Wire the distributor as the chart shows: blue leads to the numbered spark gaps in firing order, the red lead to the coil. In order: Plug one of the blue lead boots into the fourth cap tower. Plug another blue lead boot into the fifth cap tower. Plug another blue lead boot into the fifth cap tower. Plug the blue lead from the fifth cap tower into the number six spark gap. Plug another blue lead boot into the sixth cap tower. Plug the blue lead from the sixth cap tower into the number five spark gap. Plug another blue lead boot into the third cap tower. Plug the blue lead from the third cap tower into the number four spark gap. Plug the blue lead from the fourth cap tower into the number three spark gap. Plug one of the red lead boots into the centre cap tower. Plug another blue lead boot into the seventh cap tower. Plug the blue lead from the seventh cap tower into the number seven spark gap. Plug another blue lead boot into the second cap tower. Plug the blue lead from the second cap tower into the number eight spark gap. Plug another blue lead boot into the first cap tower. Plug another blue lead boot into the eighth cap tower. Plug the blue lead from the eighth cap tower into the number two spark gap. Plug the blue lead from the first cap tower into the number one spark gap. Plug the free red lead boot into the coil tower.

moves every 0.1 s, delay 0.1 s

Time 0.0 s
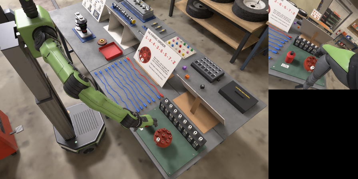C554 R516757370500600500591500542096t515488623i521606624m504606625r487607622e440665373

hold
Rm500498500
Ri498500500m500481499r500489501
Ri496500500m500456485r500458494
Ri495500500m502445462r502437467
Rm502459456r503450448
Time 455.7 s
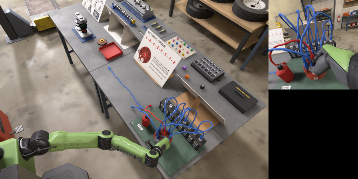C554 R539784363481573565596500528002t516535624i516559625m507545562r489544556e461764352

R499502497
R499503496
R499504496
R499505496t505538479
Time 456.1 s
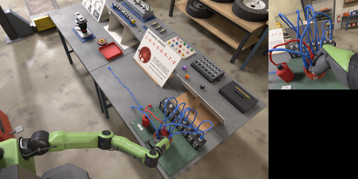C554 R539784363481573566596500528002t516535624i516560625m507545562r489544556e461765352

R499506497500500501500
R499506497
R500506497
hold
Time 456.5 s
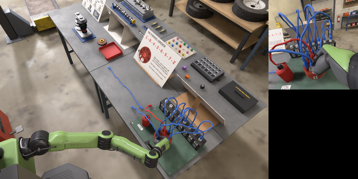C554 R538784363481573566596500528002t516536624i516560626m507545562r489544556e461765352

hold
hold
hold
R499506497
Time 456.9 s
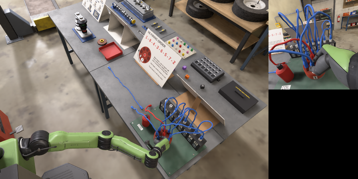C554 R538785363481573566596499528002t516536624i516560626m507545562r489544556e461765352

R498509496
R498511496499499501500
R498513496t505535481i509458475
R498514496499499502500t504536480i508458475
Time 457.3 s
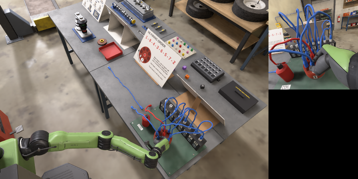C554 R538785363481573566596499529001t517538623i516562626m507545562r489544556e461765352

R498515496
R498514496499499502500
R498512496
R499512496499499502500
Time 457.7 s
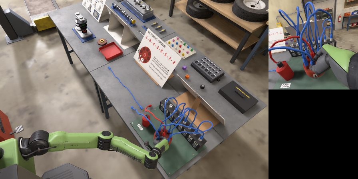C554 R537787362480573565595499530000t517541622i517565626m507545562r489544556e460766352

hold
hold
hold
hold
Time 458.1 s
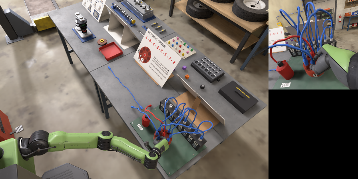C554 R537787362480573565595499530000t517542622i517567626m507545562r489544556e460766352

hold
hold
hold
R502506499500501501500t502521489i504467487
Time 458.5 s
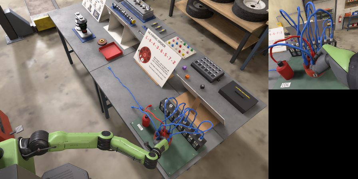C554 R537787362480573565595499530000t517542622i517567626m507545562r489544556e460766352

R504502500t500505498i500492498
R505501501500502501500t500499500i500502500
R505502500t500500499i500504500
R504502500t500500499i500506500
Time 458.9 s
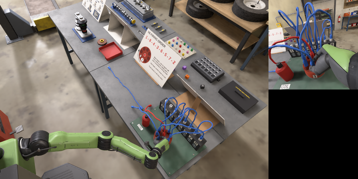C554 R538786363481573566596499529004t517537623i517566626m507545562r489544556e460766352

R504499499499502500500t500501499
R505487491500506500500i500501500
R505472483499509500500i500498500
R502454479496510500500t500506498
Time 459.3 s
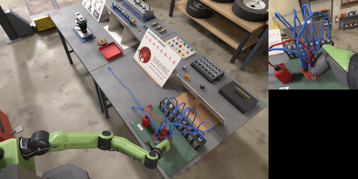C554 R540782359486573567598499521007t517535623i517570626m507545562r489544556e461765351

R498442481492508499500t500497500m500499503r500499502
R491436497486501500500t499493501i499499500m500499506r501497506
R484437516481494501500t499490502i499500500r501497506
R481445532477490502500t499493502i499500500m499500506r500498507
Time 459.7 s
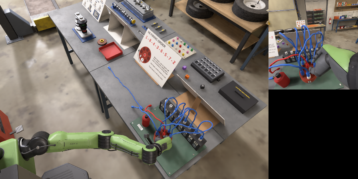C554 R538760356489582556599502517009t516532623i516568626m507544567r490541560e463758350

R481456538476491502500t499494501i499501500m499500506
R485471532478494502500m500500502r500500503
R490484522483497502500m500500502r500500502
R495493511490499501500m500500502
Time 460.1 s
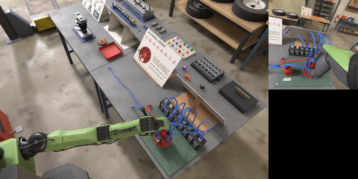C554 R531744368482595524596512525016t515525624i515569626m506544572r490540565e463744353

R499498503m500500502
hold
Rm500500501
hold
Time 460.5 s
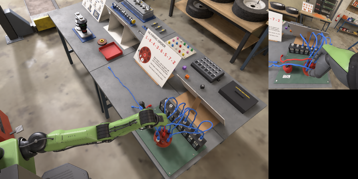C554 R531743370481596519596514525017t515525624i515569626m506544574r490540566e463742354

hold
hold
R500500499
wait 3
B504500495
B515500481
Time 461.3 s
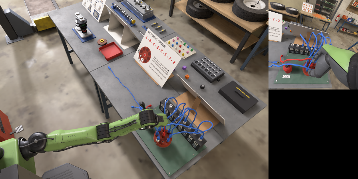C554 R531743369481596519596514525017t515525624i515569626m506544574r490540566e463742354

R499500500 B529499461
R499500502 B538498445
R499500500 B538498444
B529498458
